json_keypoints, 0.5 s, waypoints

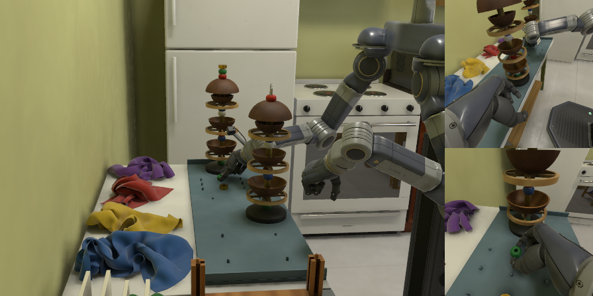R 566 -251 26, 57 -8 -82, -14 -99 0, 15, tips 15 26 124, 15 68 125, 6 44 74, -10 40 66, -21 39 60. L 354 217 140, -29 -31 -91, -72 70 0, 19, tips 15 -23 125, 16 -71 125, 6 -43 74, -10 -40 66, -22 -39 60. Base. Camera 747 1347 601, -11 -95 -28, -99 11 1
{"right": {"points": [497.1, -241.3, 124.6, 568.0, -233.6, 26.5, 563.3, -268.0, 26.5], "thumb": [14.8, 26.4, 124.4], "index": [15.2, 68.4, 125.2], "middle": [6.3, 43.8, 74.4], "ring": [-9.5, 40.0, 65.9], "little": [-21.1, 39.0, 59.7]}, "left": {"points": [389.0, 253.6, 248.5, 339.5, 230.7, 139.8, 367.7, 203.2, 139.9], "thumb": [14.8, -22.7, 124.8], "index": [15.5, -71.2, 125.5], "middle": [6.4, -43.1, 73.8], "ring": [-9.7, -40.2, 66.0], "little": [-21.6, -38.9, 59.6]}, "base": [0.0, 0.0, 0.000]}

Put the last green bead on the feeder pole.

{"right": {"points": [496.9, -241.6, 124.4, 567.0, -241.0, 26.4, 564.4, -260.8, 26.5], "thumb": [15.7, 40.0, 121.6], "index": [16.2, 55.8, 122.6], "middle": [6.3, 43.8, 71.4], "ring": [-9.5, 40.0, 62.9], "little": [-21.1, 39.0, 56.7]}, "left": {"points": [389.8, 252.4, 248.6, 339.9, 230.6, 139.9, 367.7, 203.0, 139.7], "thumb": [14.7, -22.8, 124.8], "index": [14.7, -70.1, 125.4], "middle": [6.3, -43.1, 73.7], "ring": [-9.8, -41.2, 65.4], "little": [-21.5, -38.8, 59.7]}, "base": [0.1, 0.1, 0.000]}
